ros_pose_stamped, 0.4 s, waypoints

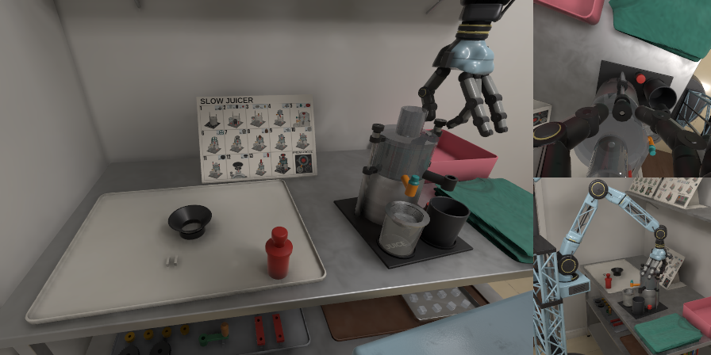R 596 -282 295, 0 0 -100, -99 -16 0, 35, tips 0 -31 176, 30 117 163, 0 28 178, -30 120 162. Camera 83 333 500, 83 -24 -51, -28 -96 1
pose: {position: {x: 0.5958, y: -0.2817, z: 0.2945}, orientation: {x: -0.761, y: 0.649, z: -0.001, w: 0.001}}
gripper: {position: 0.0351}
thumb: {thumb_x: 0.0000, thumb_y: -0.0305, thumb_z: 0.1757}
index: {index_x: 0.0303, index_y: 0.1175, index_z: 0.1627}
middle: {middle_x: 0.0000, middle_y: 0.0278, middle_z: 0.1779}
ring: {ring_x: -0.0303, ring_y: 0.1196, ring_z: 0.1616}

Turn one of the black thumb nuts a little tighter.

pose: {position: {x: 0.5958, y: -0.2751, z: 0.3377}, orientation: {x: -0.792, y: 0.610, z: -0.001, w: 0.002}}
gripper: {position: 0.0356}
thumb: {thumb_x: 0.0000, thumb_y: -0.0312, thumb_z: 0.1756}
index: {index_x: 0.0303, index_y: 0.1237, index_z: 0.1576}
middle: {middle_x: 0.0000, middle_y: 0.0281, middle_z: 0.1778}
ring: {ring_x: -0.0303, ring_y: 0.1266, ring_z: 0.1553}
